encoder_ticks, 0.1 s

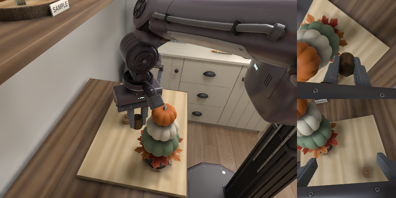R joints 103 48 -102 106 -46 21 -104, 511 -38 250, 10 64 -77, 99 -15 0, 110. L joints 129 31 -122 101 -74 30 91, 493 160 270, 0 0 -100, 89 45 0, 23. Torso joints 766. Camera 445 497 649, 5 -75 -66, -99 -11 5
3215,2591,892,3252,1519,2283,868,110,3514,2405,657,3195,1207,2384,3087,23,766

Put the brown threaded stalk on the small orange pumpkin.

3215,2591,892,3252,1520,2282,868,110,3566,2393,650,3213,1205,2432,3319,12,767
